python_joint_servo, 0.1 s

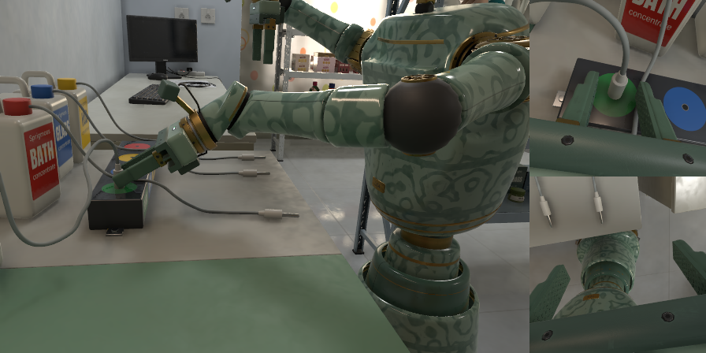R joints 132 40 -88 112 -105 126 -150, 422 -159 245, 0 0 -100, 0 -100 0, 110. L joints 93 38 -91 95 43 -67 94, 717 177 73, 86 -3 -51, -5 -100 -2, 41. Torso joints 232. Camera 655 841 296, -23 -92 -32, -97 23 5
right.servo_j([2.307, 0.705, -1.536, 1.949, -1.835, 2.192, -2.614])
right.gripper.move(0.110)
left.servo_j([1.630, 0.658, -1.597, 1.654, 0.745, -1.171, 1.646])
left.gripper.move(0.041)
torso.move(0.232)

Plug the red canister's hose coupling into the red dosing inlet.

left.servo_j([1.642, 0.666, -1.595, 1.672, 0.787, -1.191, 1.636])
